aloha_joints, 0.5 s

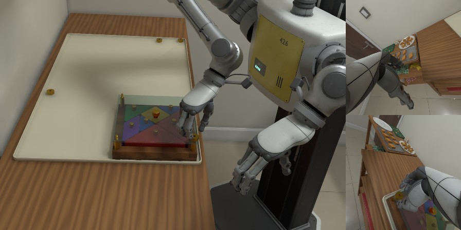R joints 118 26 -95 117 -111 69 -70, 440 96 108, 1 -1 -100, 97 24 1, 35, tips 14 25 134, 26 76 135, 7 76 135, -11 43 71. L joints 50 121 -44 141 84 -50 53, 472 423 234, 0 0 -100, -100 0 0, 104, tips 9 10 133, 25 -112 135, 6 -113 135, -11 -113 131. Torso joints 627. Base. Camera 943 894 810, -39 -72 -57, -90 43 6
[0.867, 2.110, -0.764, 2.462, 1.468, -0.866, 0.927, 1.00, 0.009, 0.010, 0.133, 0.025, -0.112, 0.135, 0.006, -0.113, 0.135, -0.011, -0.113, 0.131, 2.054, 0.450, -1.659, 2.047, -1.939, 1.207, -1.214, 0.34, 0.014, 0.025, 0.134, 0.026, 0.076, 0.135, 0.007, 0.076, 0.135, -0.011, 0.043, 0.071, 0.627, 0.000, 0.000, 0.000]

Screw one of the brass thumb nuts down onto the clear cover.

[0.866, 2.112, -0.766, 2.461, 1.468, -0.863, 0.925, 1.00, 0.009, 0.010, 0.133, 0.025, -0.112, 0.135, 0.006, -0.113, 0.135, -0.011, -0.113, 0.131, 1.998, 0.659, -1.803, 1.996, -1.731, 0.495, -2.365, 0.33, 0.014, 0.025, 0.134, 0.026, 0.075, 0.135, 0.007, 0.076, 0.135, -0.011, 0.043, 0.071, 0.627, 0.000, 0.000, 0.000]
